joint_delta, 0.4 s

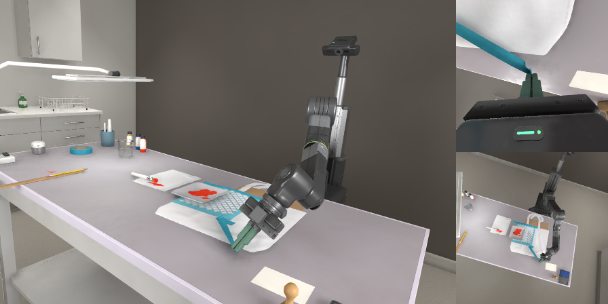R joints -19 64 53 -47 44 46, 852 108 32, 57 -33 -75, 7 93 -36, 1. Torso joints 453. Camera 1458 490 450, -79 -57 -23, -59 80 7

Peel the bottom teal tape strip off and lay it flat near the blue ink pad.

R490524448520502509499
